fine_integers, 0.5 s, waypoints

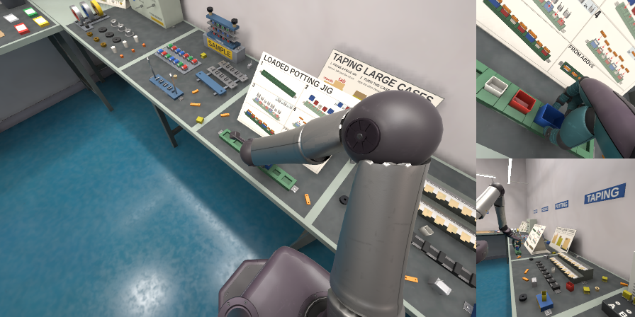R 363 395 45, 0 -1 -100, 100 0 0, 17, tips 15 24 124, 15 70 125, 6 44 69, -9 41 62, -21 40 55. Base. Head 43 59. Camera -9 202 739, 38 35 -86, 68 -73 0
36273,39470,4512,22195,22131,-74,1735,1478,2421,12446,1499,6962,12521,605,4351,6869,-941,4078,6183,-2131,3966,5514,0,0,0,7475,10291

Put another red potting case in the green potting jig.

37021,36406,7979,22111,22331,49,2257,1478,2027,12446,1499,7336,12521,605,4278,7230,-1039,4070,6534,-2136,3897,5868,2,-18,0,7475,10291
